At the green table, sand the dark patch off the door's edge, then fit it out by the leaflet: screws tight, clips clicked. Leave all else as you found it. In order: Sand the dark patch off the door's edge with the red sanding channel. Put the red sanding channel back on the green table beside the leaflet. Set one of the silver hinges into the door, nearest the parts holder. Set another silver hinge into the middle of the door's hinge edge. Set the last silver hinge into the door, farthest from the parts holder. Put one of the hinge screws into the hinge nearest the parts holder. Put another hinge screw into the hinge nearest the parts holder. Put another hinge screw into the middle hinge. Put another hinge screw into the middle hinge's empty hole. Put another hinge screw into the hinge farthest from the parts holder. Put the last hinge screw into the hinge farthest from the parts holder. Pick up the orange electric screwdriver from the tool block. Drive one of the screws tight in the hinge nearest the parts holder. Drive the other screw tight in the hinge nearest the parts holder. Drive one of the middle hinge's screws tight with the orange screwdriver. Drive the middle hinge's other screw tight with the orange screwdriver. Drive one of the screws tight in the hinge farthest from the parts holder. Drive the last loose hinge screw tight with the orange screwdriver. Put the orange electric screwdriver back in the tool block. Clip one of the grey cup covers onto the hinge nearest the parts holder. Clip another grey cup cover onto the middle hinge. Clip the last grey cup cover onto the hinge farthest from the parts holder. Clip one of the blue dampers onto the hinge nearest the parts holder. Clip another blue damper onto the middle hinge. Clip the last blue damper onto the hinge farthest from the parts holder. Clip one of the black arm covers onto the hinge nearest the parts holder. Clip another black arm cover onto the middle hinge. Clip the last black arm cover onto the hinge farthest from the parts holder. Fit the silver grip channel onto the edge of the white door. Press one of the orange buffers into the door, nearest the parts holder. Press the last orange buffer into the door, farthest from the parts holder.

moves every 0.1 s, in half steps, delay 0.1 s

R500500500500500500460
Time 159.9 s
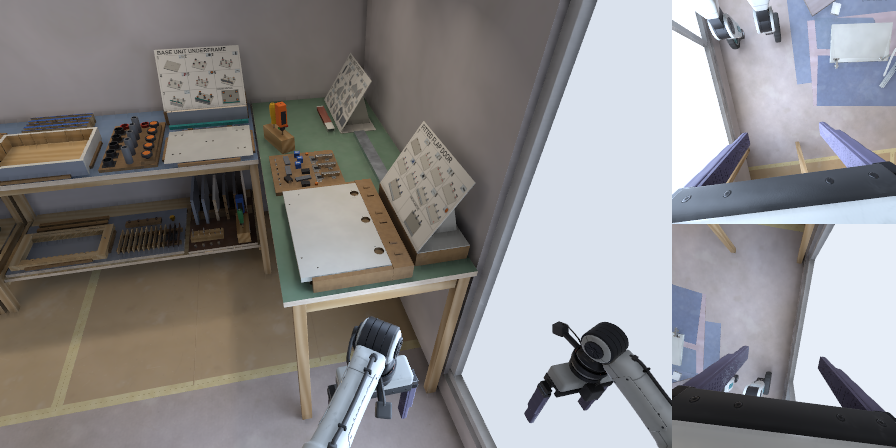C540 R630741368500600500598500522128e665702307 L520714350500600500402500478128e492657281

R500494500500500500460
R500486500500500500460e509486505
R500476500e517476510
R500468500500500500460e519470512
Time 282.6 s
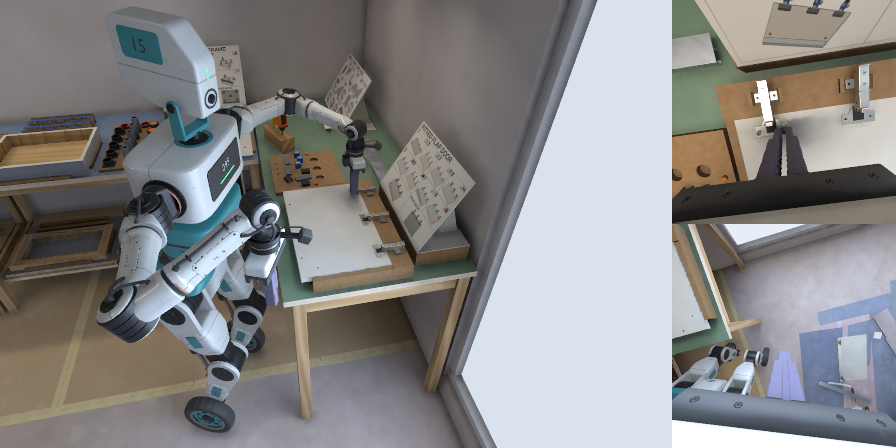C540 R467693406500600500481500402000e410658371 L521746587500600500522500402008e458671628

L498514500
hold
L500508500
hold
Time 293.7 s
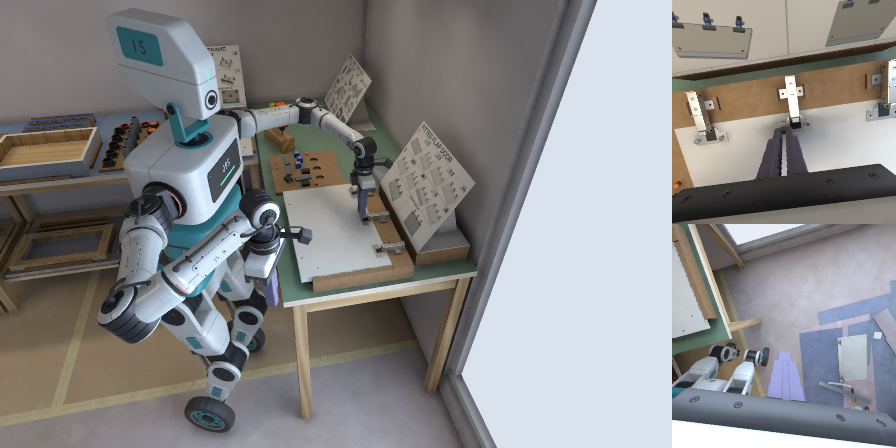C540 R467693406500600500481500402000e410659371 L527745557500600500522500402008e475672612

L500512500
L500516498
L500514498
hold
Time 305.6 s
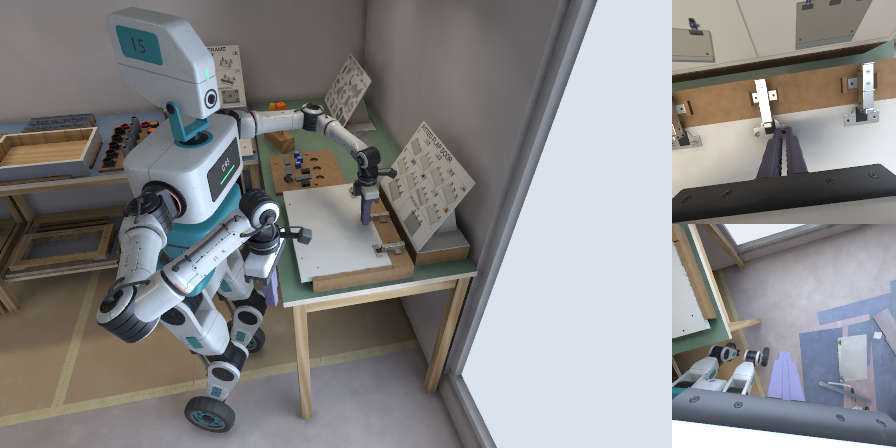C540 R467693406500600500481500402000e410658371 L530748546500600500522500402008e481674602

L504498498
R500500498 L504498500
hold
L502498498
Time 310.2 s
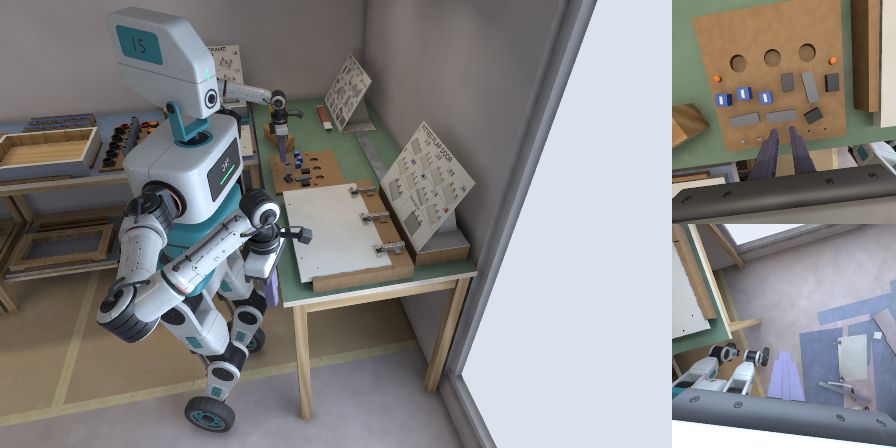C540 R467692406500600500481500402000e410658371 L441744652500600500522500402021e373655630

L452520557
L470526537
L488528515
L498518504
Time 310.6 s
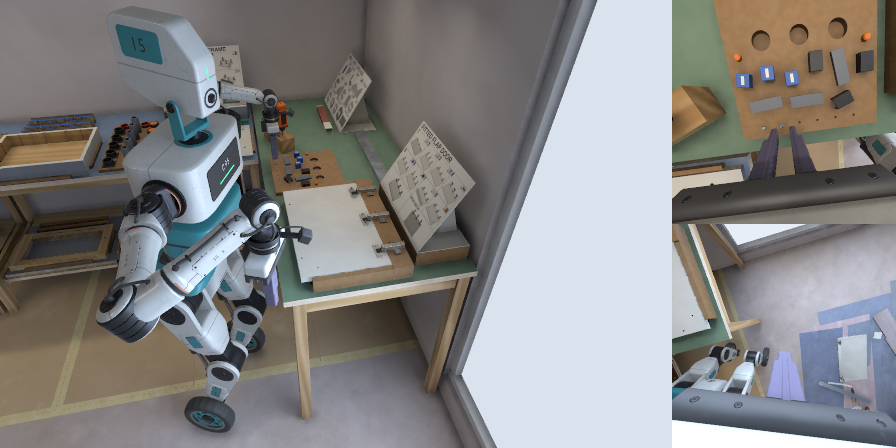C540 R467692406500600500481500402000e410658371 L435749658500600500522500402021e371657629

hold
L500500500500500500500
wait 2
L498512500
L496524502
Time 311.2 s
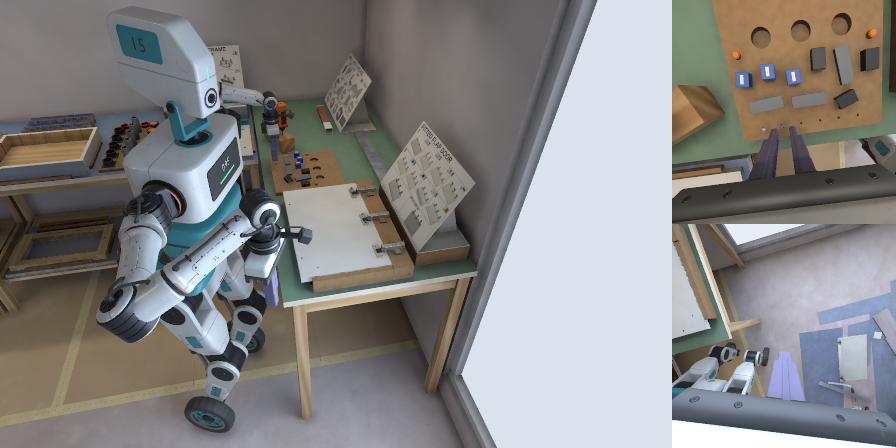C540 R467693406500600500481500402000e410658371 L435750658500600500522500402021e371657629

L496528502
L498526500
L500524500
L502518500e504512504
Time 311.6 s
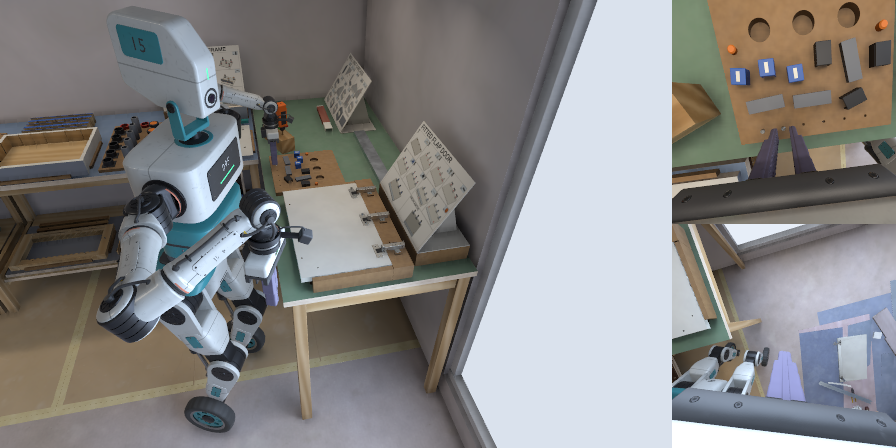C540 R467692406500600500481500402000e410658371 L435756659500600500522500402021e373659630

L500510500
hold
hold
L500500500500500500479
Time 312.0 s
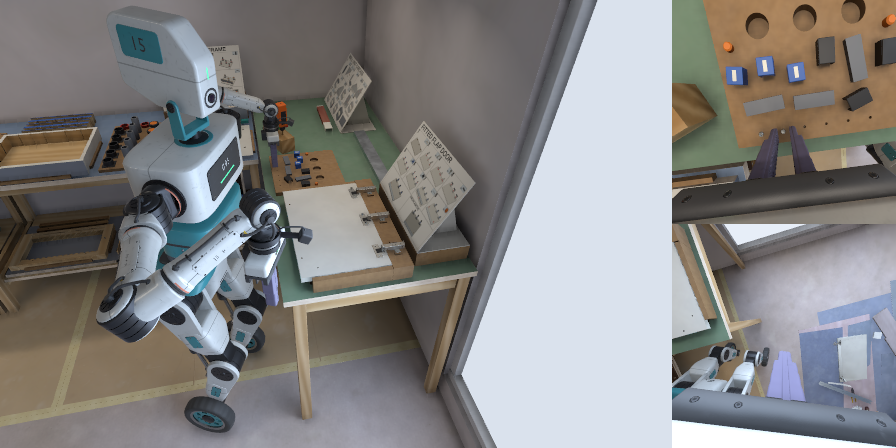C540 R467693406500600500481500402000e410658371 L435758659500600500522500402021e372660630

hold
hold
hold
hold
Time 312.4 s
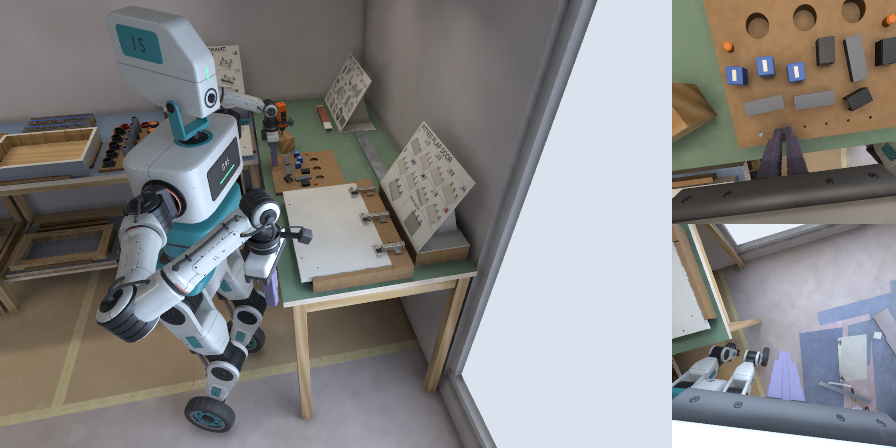C540 R467692406500600500481500402000e410658371 L435758659500600500522500402008e373660630

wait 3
L500478500
L502456498
L512444483
L524442465e498484496
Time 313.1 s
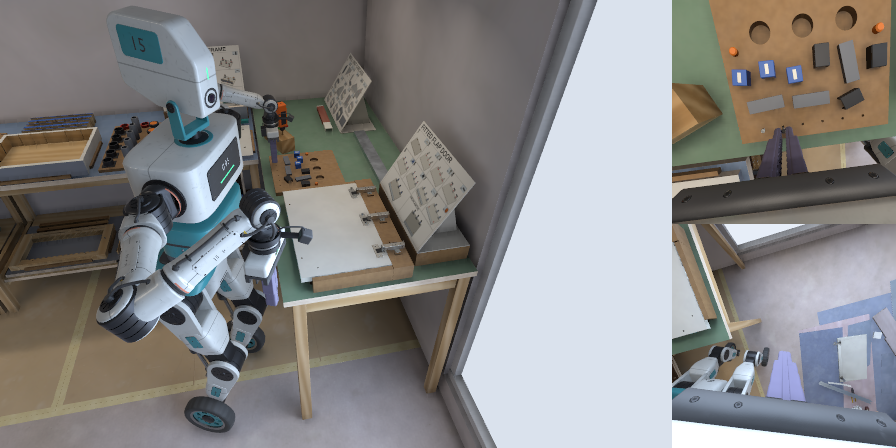C540 R467692406500600500481500402000e410658371 L436750657500600500522500402008e371656629

L540460443e511496505
L554482424
L562494417
L562494417
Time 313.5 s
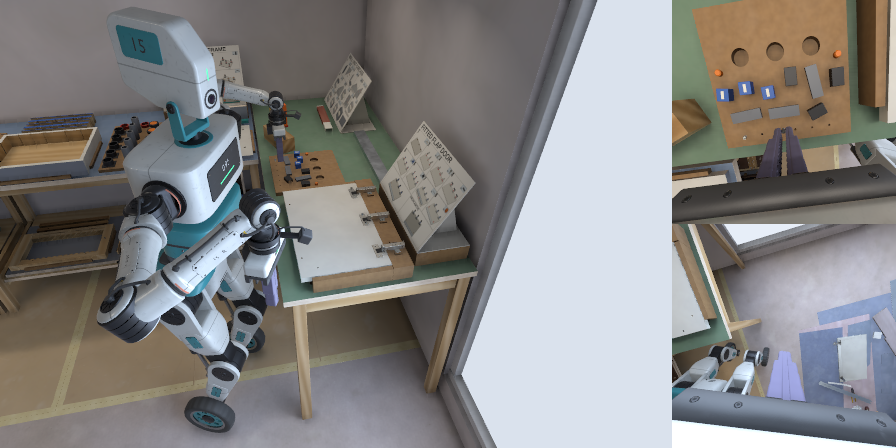C540 R467692406500600500481500402000e410658371 L447744642500600501522501402008e376655632

L559494415e551510527
L559494415e557512528
L560494417e565514527
L560494417
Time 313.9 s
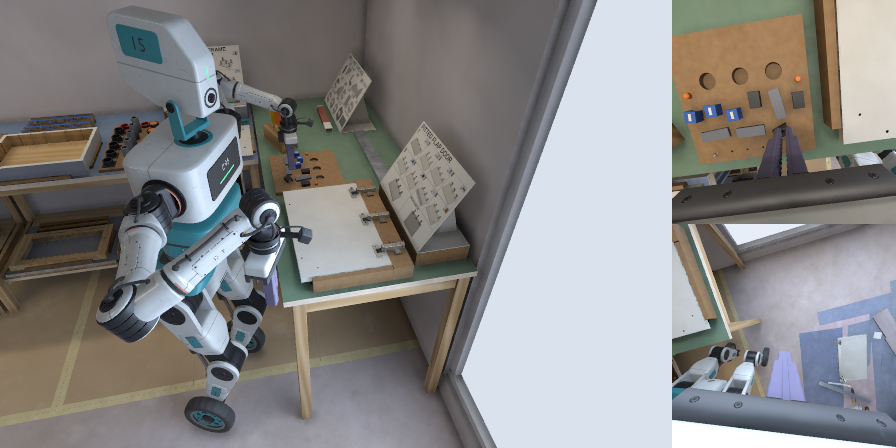C540 R467693406500600500481500402000e410658371 L460743623500600500522500402008e389657638

L560494417
L560494417
L560494417
L560494417
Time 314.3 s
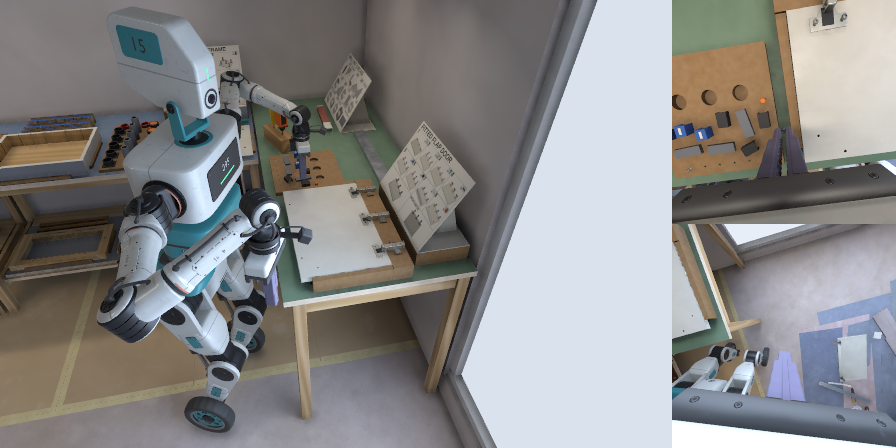C540 R467692406500600500481500402000e410658371 L475741602500600500522500402008e410660642

L560496417
L560498417
L559496415
L559496415
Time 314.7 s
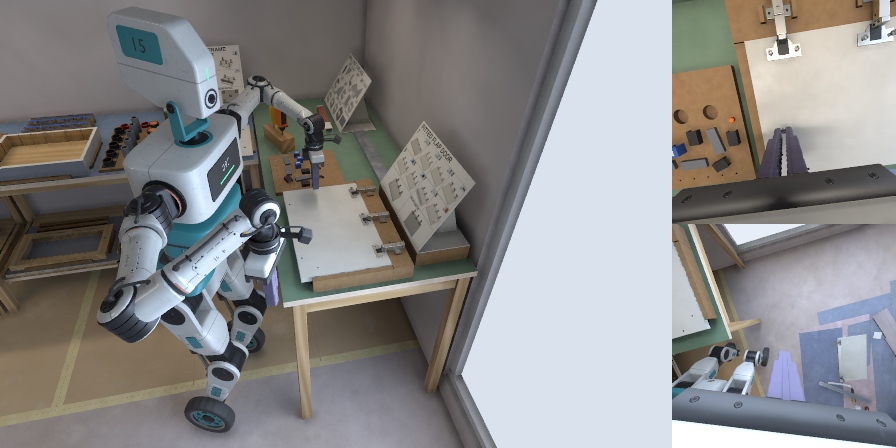C540 R467692406500600500481500402000e410658371 L487740586499600500522500402008e435665639

L560496417
L560498417e600506453
L560498417e593506446
L562498417e586508441
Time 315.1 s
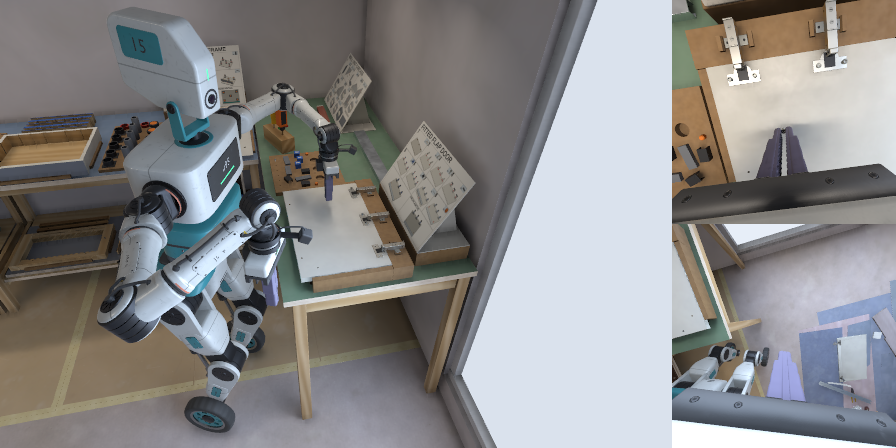C540 R467692406500600500481500402000e410658371 L500740567499600500522500402008e458667628

L560500417
L560498417
L559498415
L560500417
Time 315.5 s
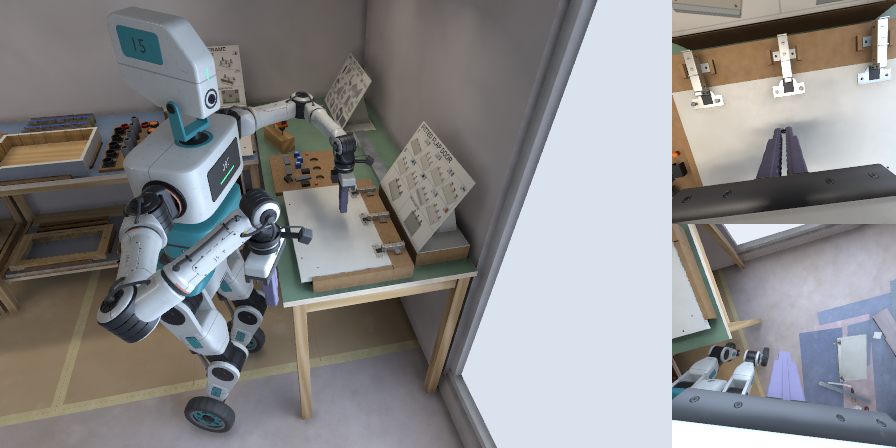C540 R467692406500600500481500402000e410658371 L513740548499600500522500402008e475669612

L560500417
L560500417
L562500417
L560500419
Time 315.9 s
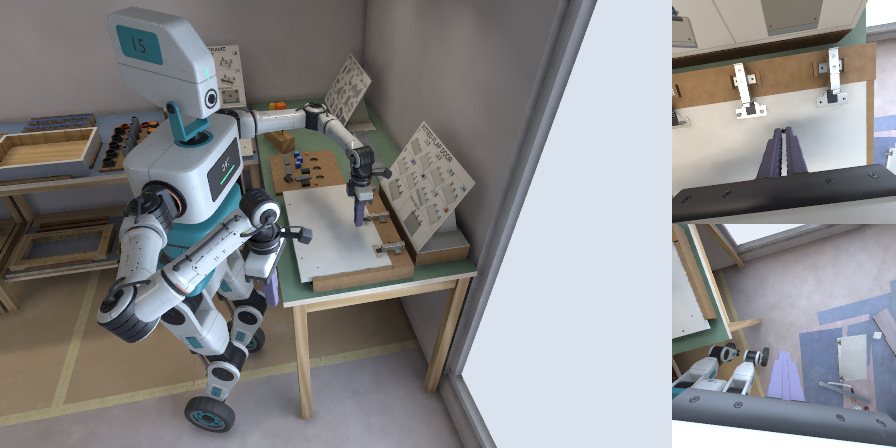C540 R467692406500600500481500402000e410658371 L526740529499600500522501402008e486670592

L554506426
L546514439
L528522465
L513526487
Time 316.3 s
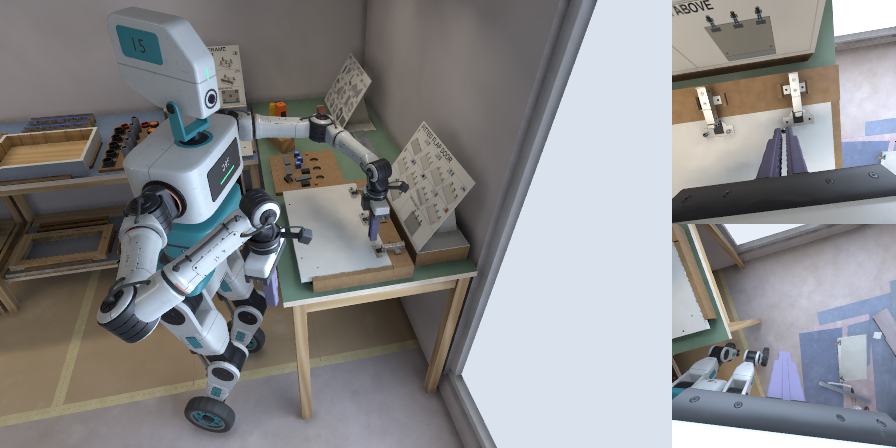C540 R467693406500600500481500402000e410658371 L536743516499600500522501402008e490671575

L504518498
hold
hold
hold
L500508502
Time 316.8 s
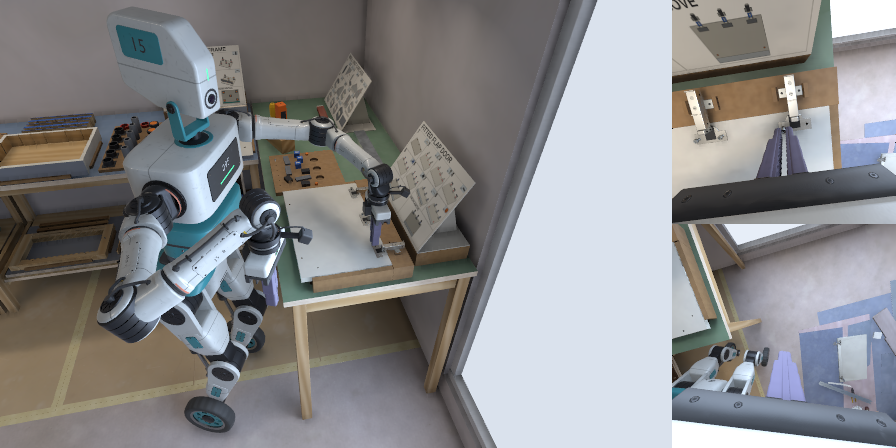C540 R467692406500600500481500402000e410658371 L536745516500600500522500402008e490673575

L500514502
L498516502
L498514500
L500508500
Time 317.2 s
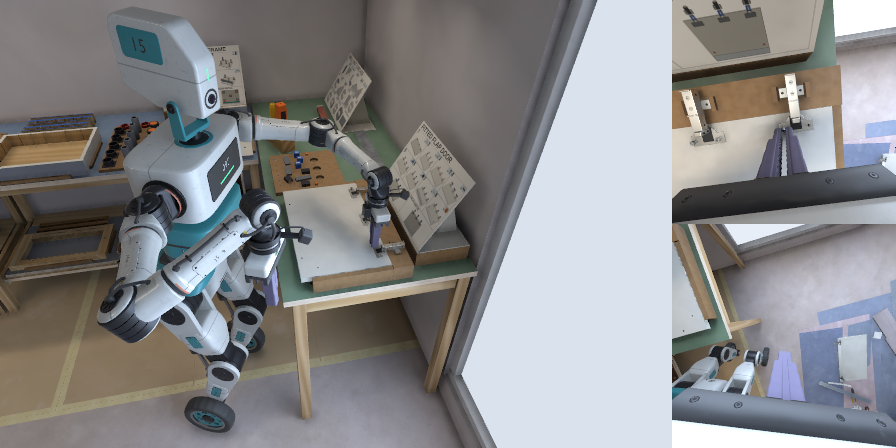C540 R467693406500600500481500402000e410658371 L536748516500600500522500402008e490674575

hold
hold
L500502500
L500500500500500500510
L500500500500500500509
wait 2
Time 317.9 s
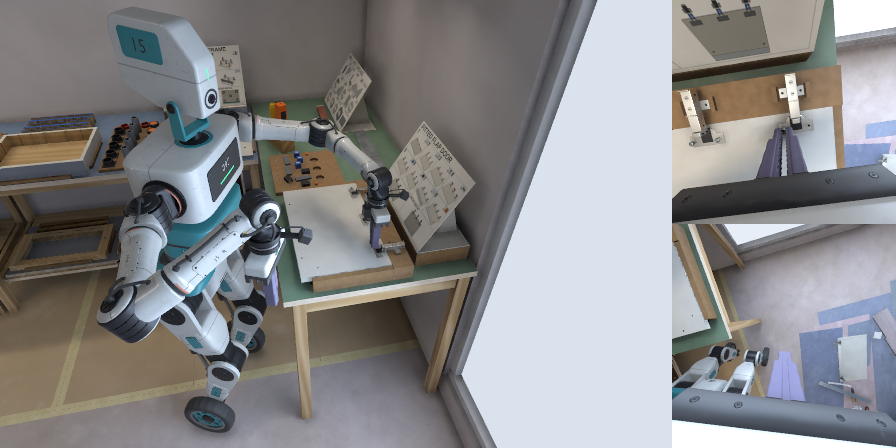C540 R467693406500600500481500402000e410658371 L536748516500600500522500402017e490674575

hold
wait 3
L500478500
L496458504500500500504
L481454528
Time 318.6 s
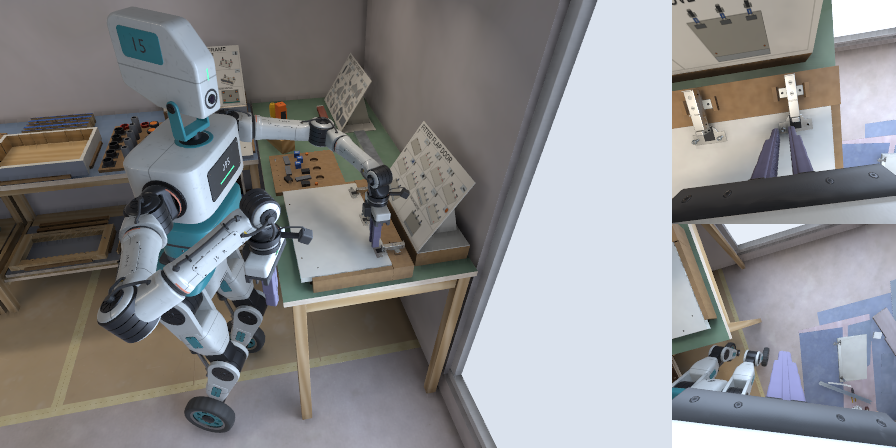C540 R467693406500600500481500402000e410658371 L536743516500600500522500402017e490672576

L464466554
L452480574
L444494582e468492594
L441500587e458492597
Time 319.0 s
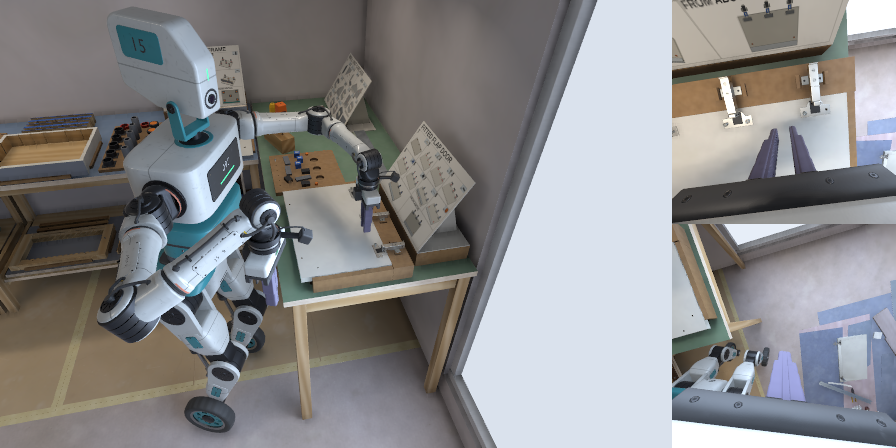C540 R467693407500600500481500402000e410658371 L526738531501600500522500402021e485669595

L439500587
L439502589
L439502589
L439502589
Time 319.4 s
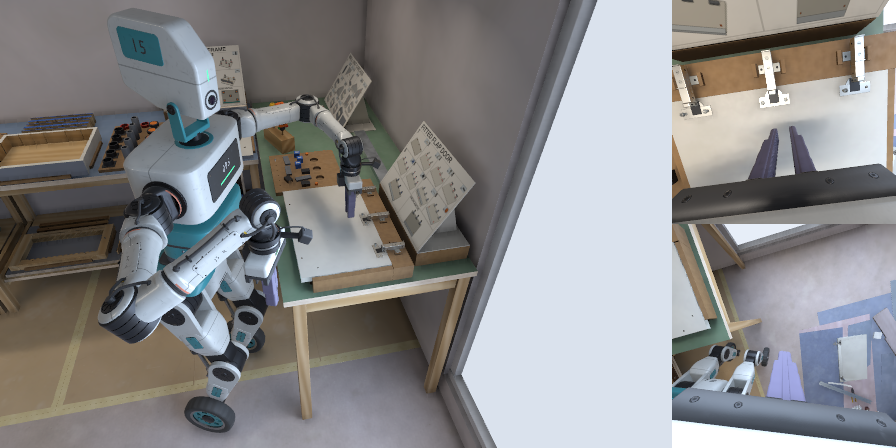C540 R467692406500600500481500402000e410658371 L512738551501600500522499402021e473668615

L439502587
L441502587
L441502589
L441502589
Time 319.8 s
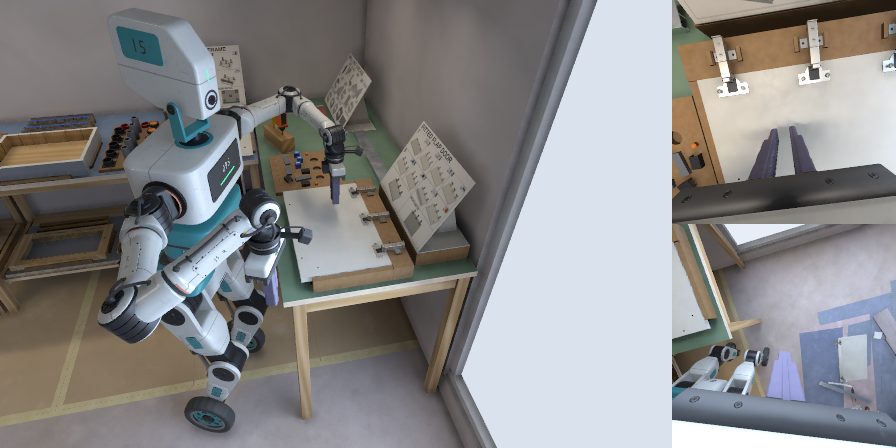C540 R467693406500600500481500402000e410658371 L499739570501600500522499402021e454667631

L441502587
L441502587
L441502587
L441504587
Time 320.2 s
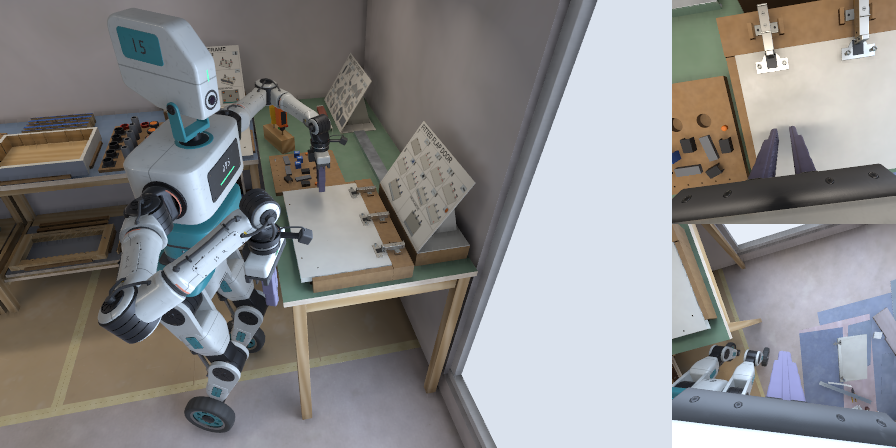C540 R467693406500600500481500402000e410658371 L486739590501600500522499402021e430664641

L439504587
L439504587
L441506587e399486495
L441506587e402490488
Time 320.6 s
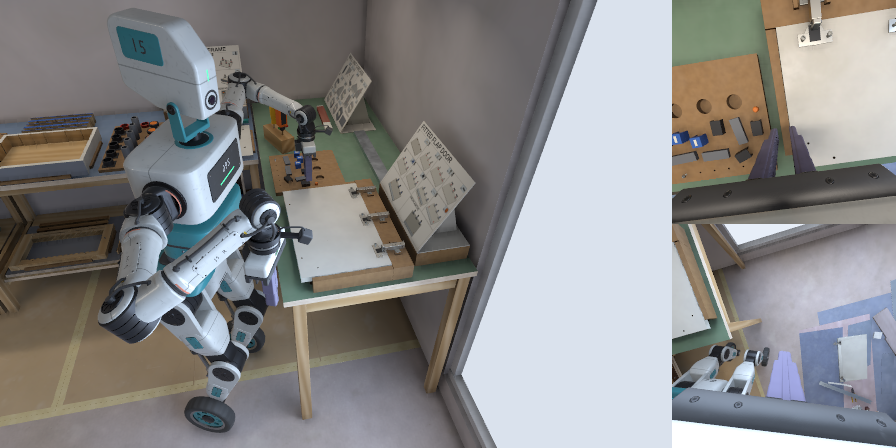C540 R467692406500600500481500402000e410658371 L472740610500600500522500402021e405660642

L441506587
L441506587
L441506587
L441506589e439494474
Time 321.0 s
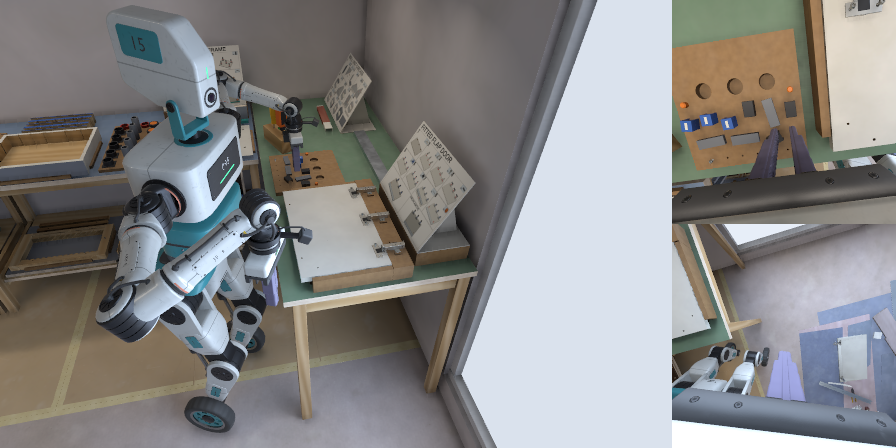C540 R467693406500600500481500402000e410658371 L459741629500600499522499402021e386657637

L441508589e447500475
L441506587e455498477
L441506587e464498480
L441506587e472498483
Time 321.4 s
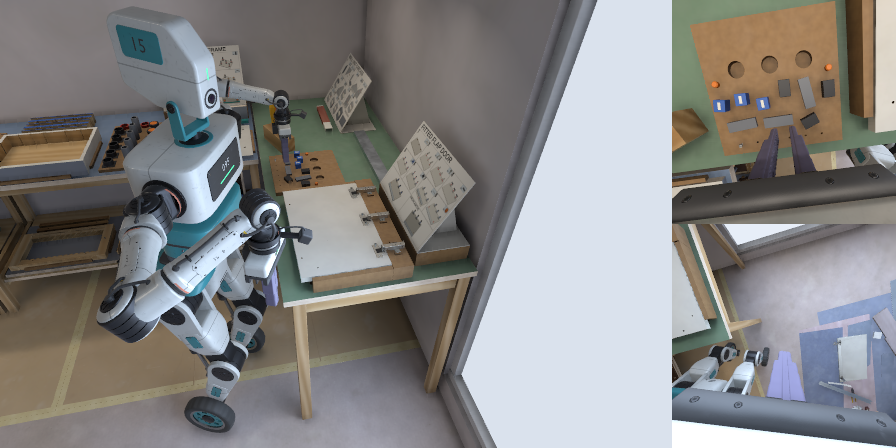C540 R467692406500600500481500402000e410658371 L446743649500600499522499402021e375657632

L443508585e481502488
L448512578e485506492
L457518565e494508497
L472526539e502508502
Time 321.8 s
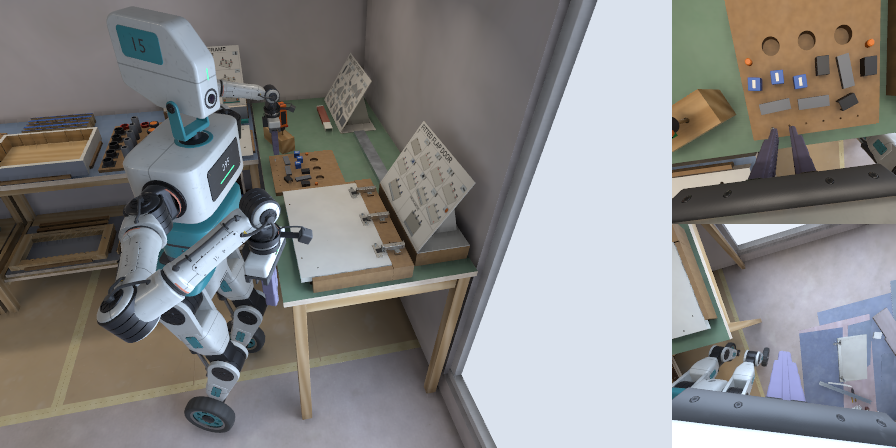C540 R467693406500600500481500402000e410658371 L435746666500600499522499402021e372658630

L490528517e504510504
L498518504
hold
hold
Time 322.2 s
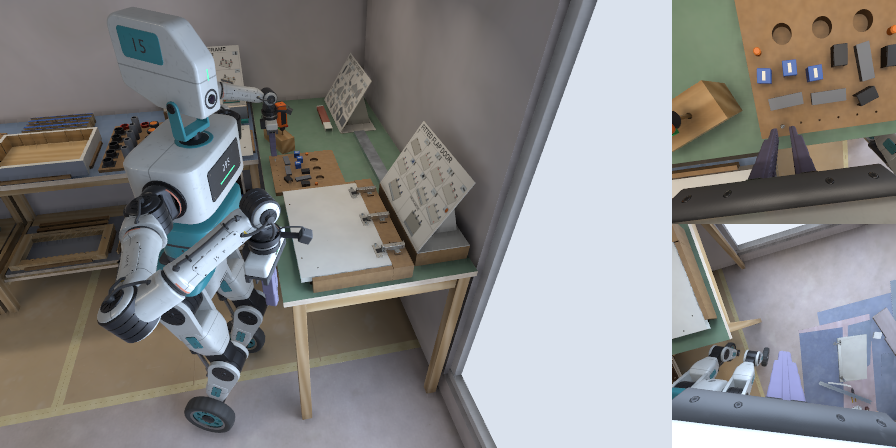C540 R467692406500600500481500402000e410658371 L433750668500600500522500402021e373659630

hold
L498512502
L496524504
L498528504
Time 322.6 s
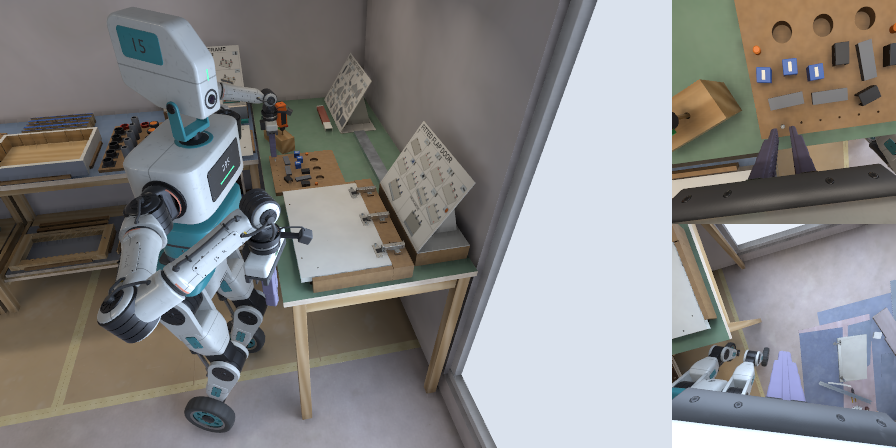C540 R467693406500600500481500402000e410658371 L433752668500600500522500402021e373660630

L500528500
L500524500
L500518500
L500510500
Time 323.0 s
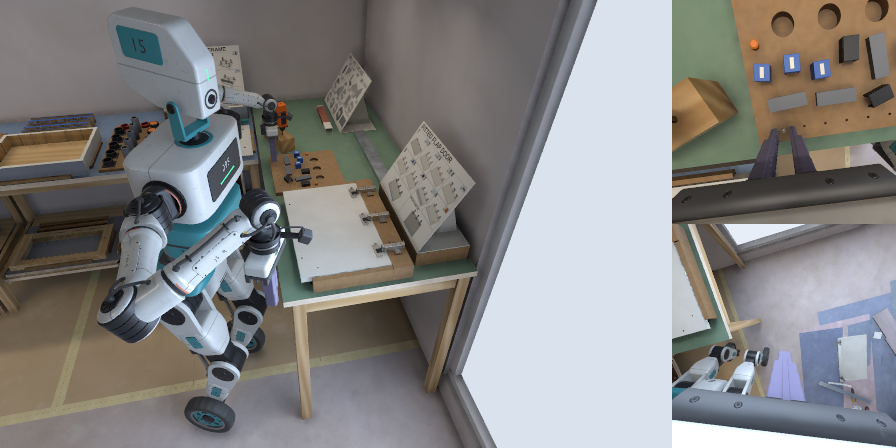C540 R467692406500600500481500402000e410658371 L433758669500600500522500402021e374661631

hold
L500500500
L500500500500500500479
hold
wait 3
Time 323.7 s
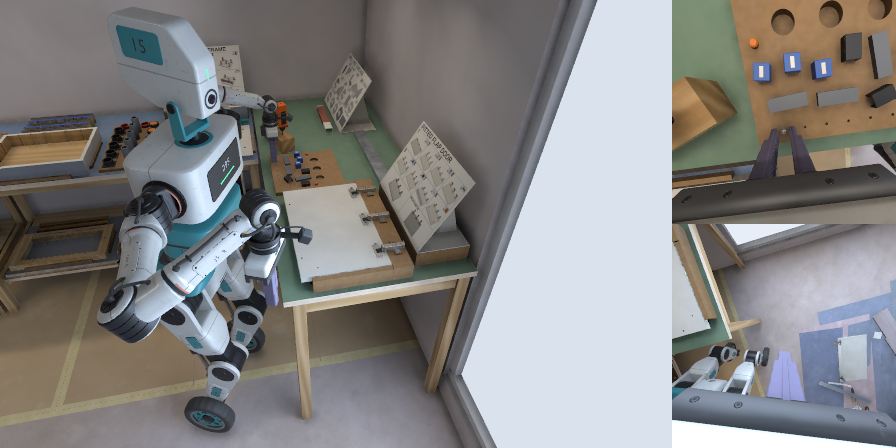C540 R467692406500600500481500402000e410658371 L433758669500600500522500402008e374661631

hold
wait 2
L500478500e491498495
L502456496e487490491
L512444479e493480495
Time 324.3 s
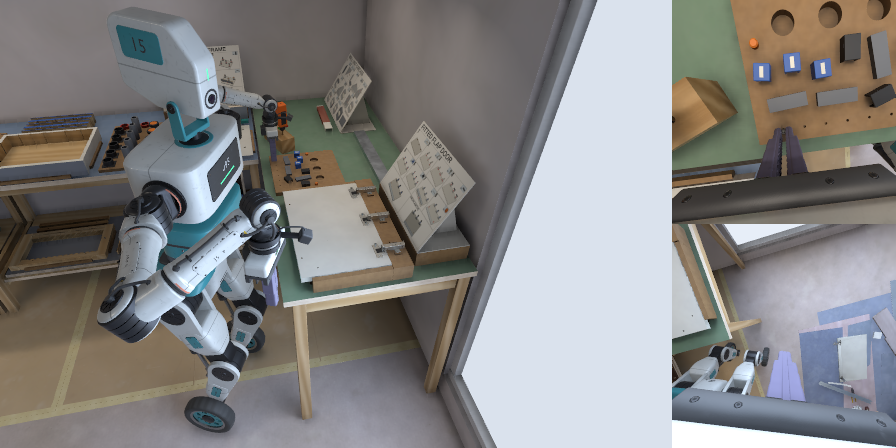C540 R467692407500600500481500402000e410658371 L433755669500600500522500402008e373660630

L526442459e498476496
L544460437e504486502
L554484418
L559494411
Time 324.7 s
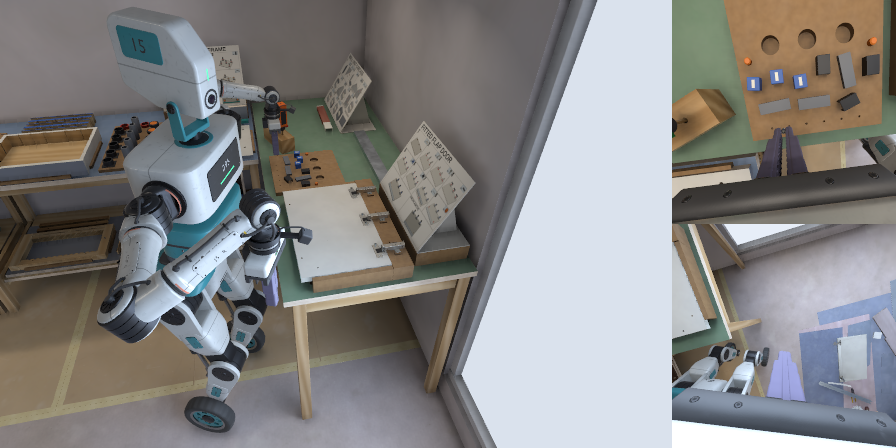C540 R467692406500600500481500402000e410658371 L440745658500600501522500402008e373657630

L559496409
L559494411e536504520
L559494411e545510523
L559494409e553510525
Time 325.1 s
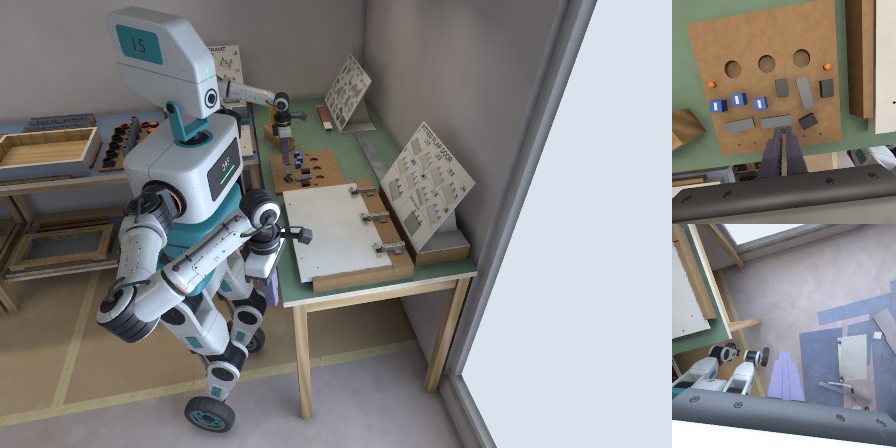C540 R467693406500600500481500402000e410658371 L453743637500600501522501402008e382657635

L557494411e563510525
L557494411e575510526
L559494411e589512523
L559496411e594516518
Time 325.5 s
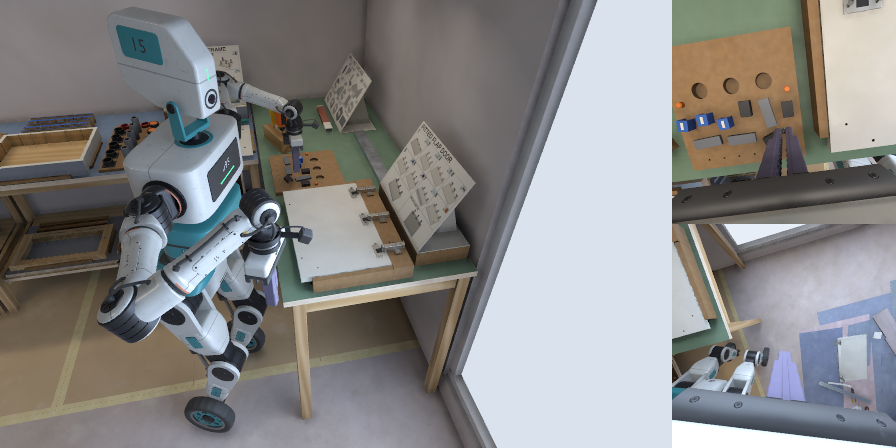C540 R467692406500600500481500402000e410657371 L466742617500600500522500402008e399659641

L557494409
L559494409
L557496411
L559496411
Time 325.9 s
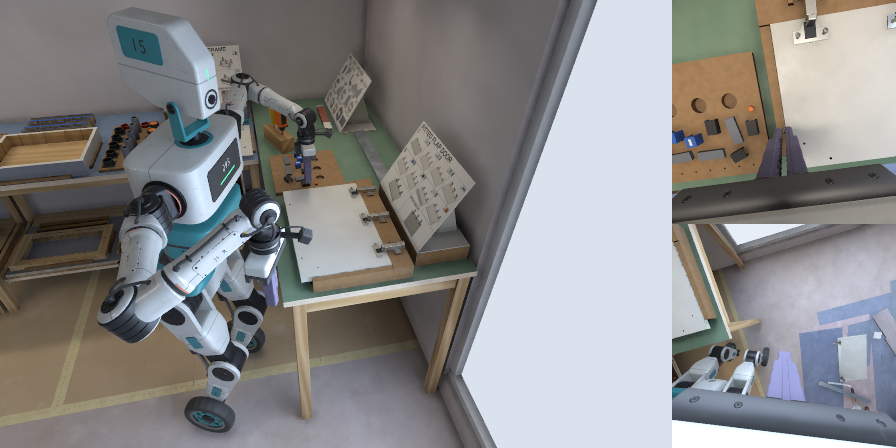C540 R467692406500600500481500402000e410658371 L479741597500600500522500402008e423663642

L559498411
L559498411
L557496411
L559496409e603506449
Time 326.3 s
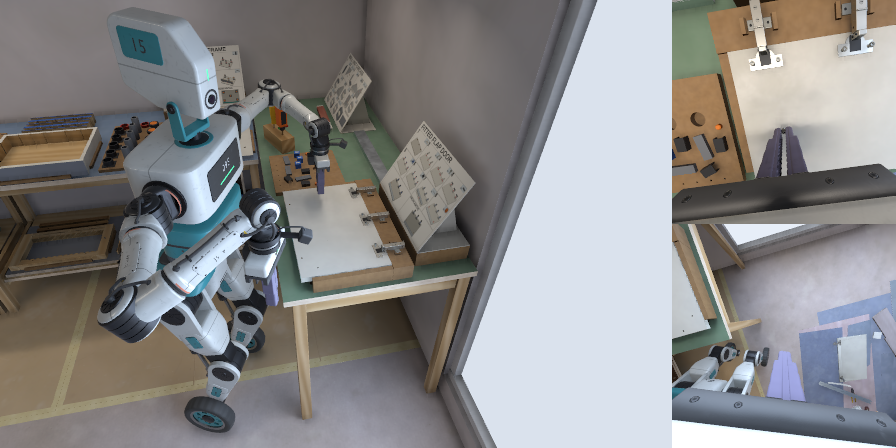C540 R467692406500600500481500402000e410658371 L492740577499600500522500402008e448667634

L559498409e596504441
L559498411e590504434
L557500411
L559500411
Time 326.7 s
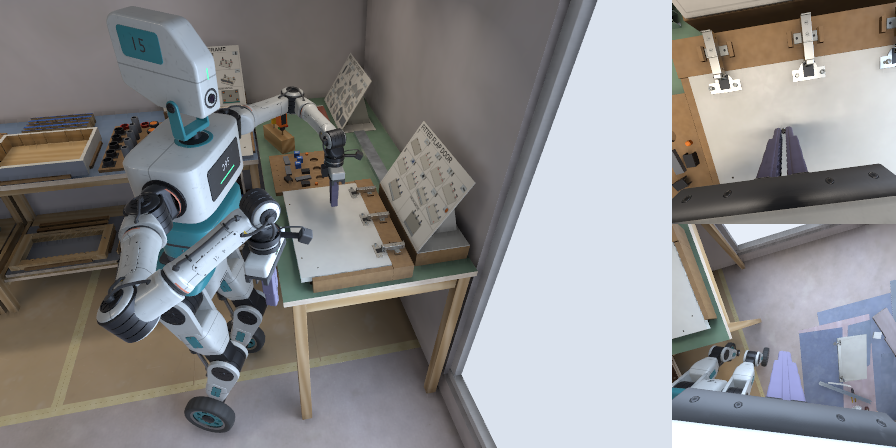C540 R467693406500600500481500402000e410658371 L505740557499600500522501402008e469668619

L559500409
L559500409
L559498411
L559498411
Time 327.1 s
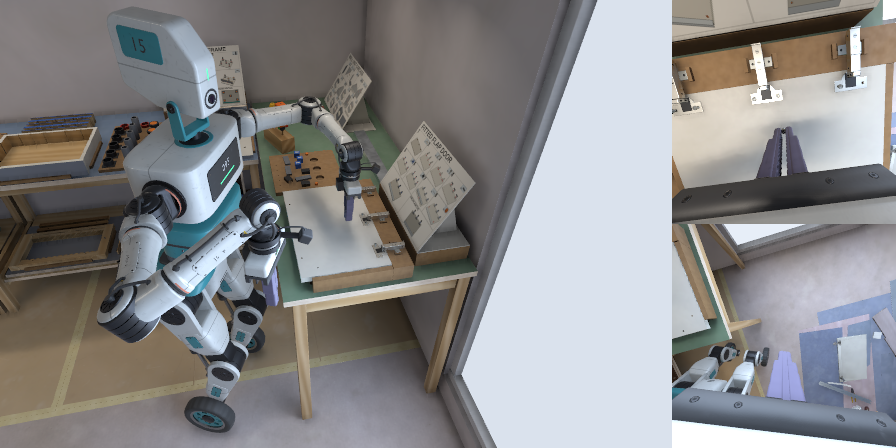C540 R467692406500600500481500402000e410658371 L518740537499600500522501402008e483669600

L559500411
L559500411
L559500413
L554506422
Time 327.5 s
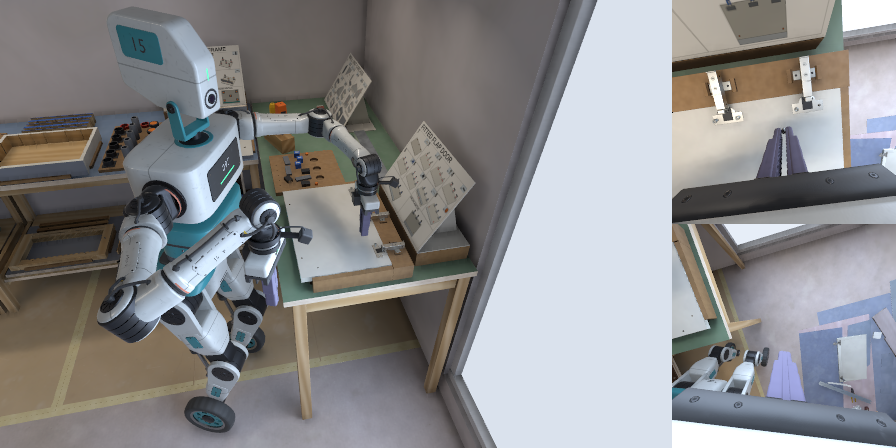C540 R467692406500600500481500402000e410658371 L530740517499600500522501402008e491670576

L545512435
L530524459
L514530484
L506520497
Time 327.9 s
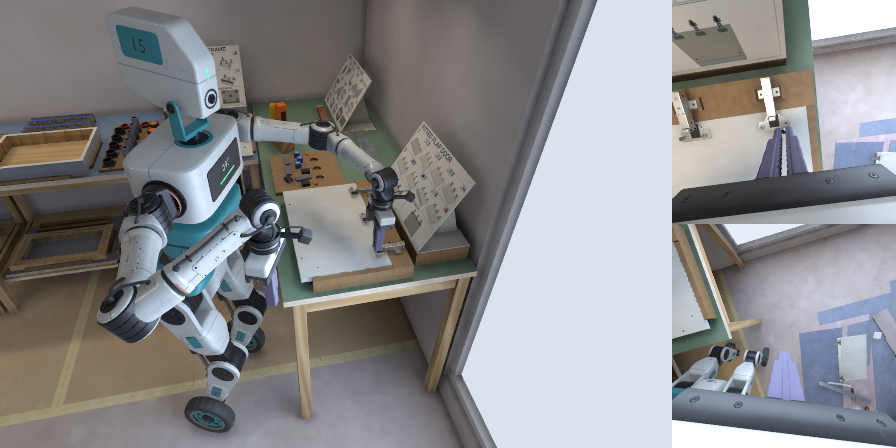C540 R467693406500600500481500402000e410658371 L538743504499600500522500402008e491672562

hold
hold
hold
L500508502
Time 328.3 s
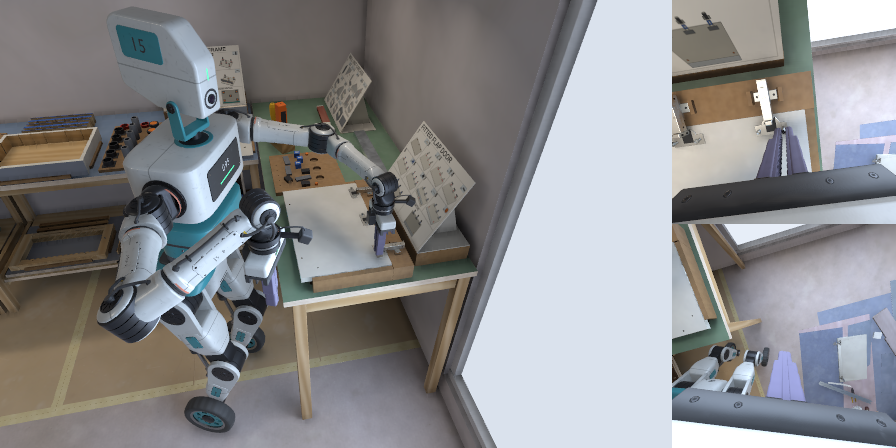C540 R467693406500600500481500402000e410658371 L539745504500600500522500402008e491672562

L498514502
L498516500
L500514500
hold
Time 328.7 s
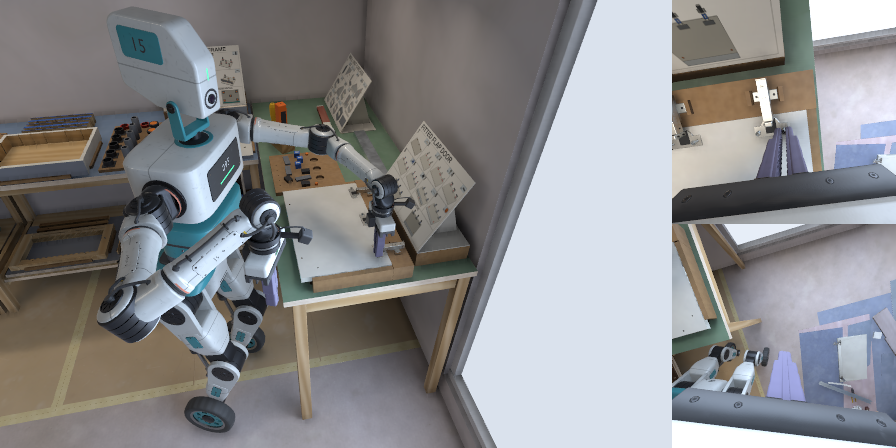C540 R467692406500600500481500402000e410658371 L538747504500600500522500402008e491673562

hold
hold
L502506500
L504504498
L504504500
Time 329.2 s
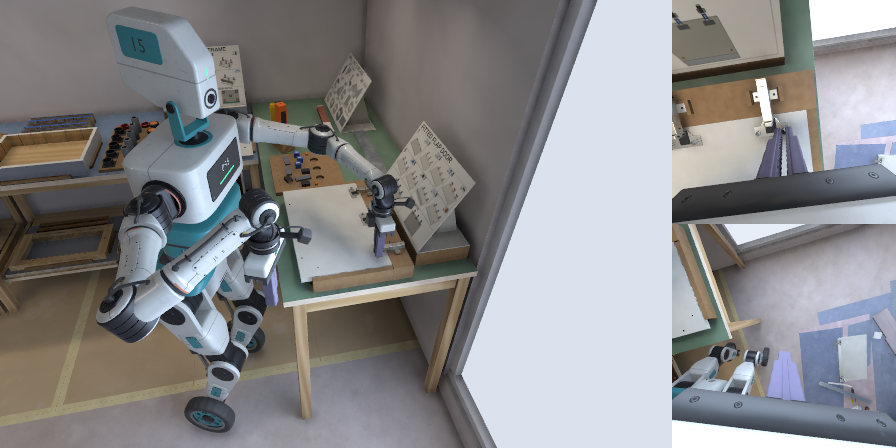C540 R467693406500600500481500402000e410658371 L539747504500600500522500402008e491673562

L502502502
L500498504
R500500500
L498498502
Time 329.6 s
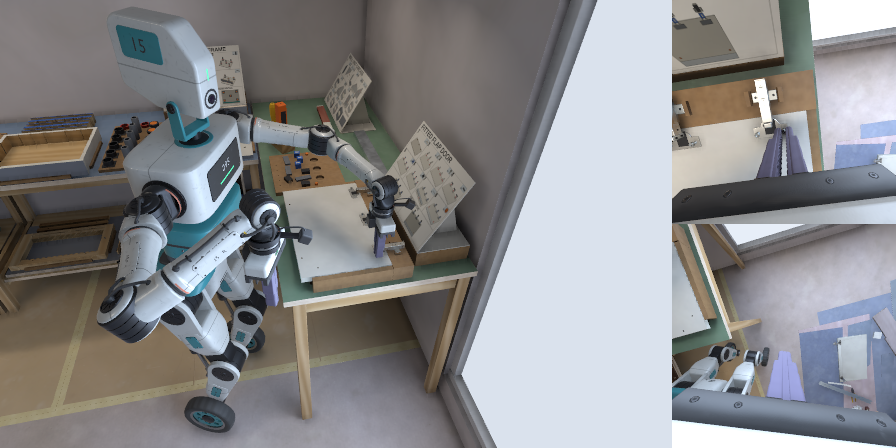C540 R467693406500600500481500402000e410658371 L539748504500600500522500402008e491674562

hold
L498498500
L498498498
hold
L500498498
L502498498
R498500498
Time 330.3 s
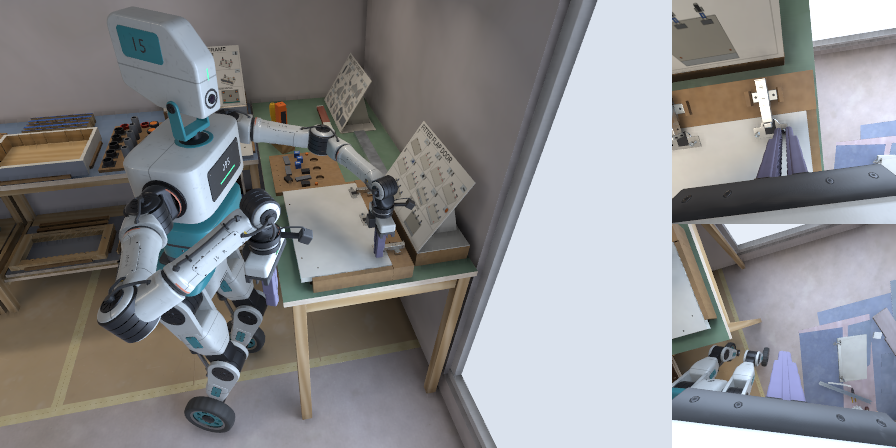C540 R467693406500600500481500402000e410658371 L539748504500600500522500402008e491674562

hold
R500500500 L500498500
L500500500
L500502500
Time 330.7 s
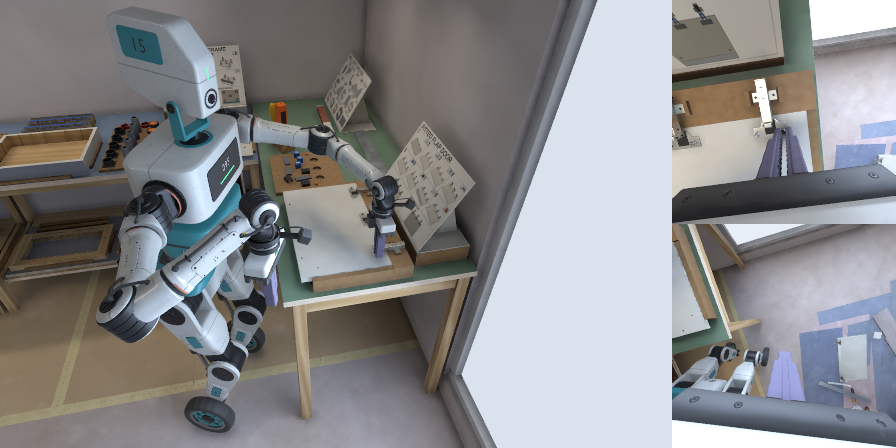C540 R467693406500600500481500402000e410658371 L539748504500600500522500402008e491674562

hold
hold
hold
L500500500500500500510
L500500500500500500509
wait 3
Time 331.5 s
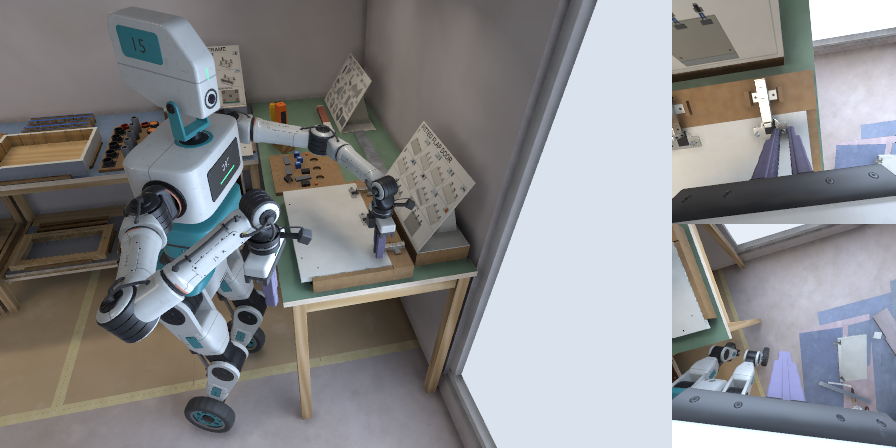C540 R467693406500600500481500402000e410658371 L539748504500600500522500402017e491674562

hold
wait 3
L500480500
L498458504500500500540
R500500500 L487448528500498500540
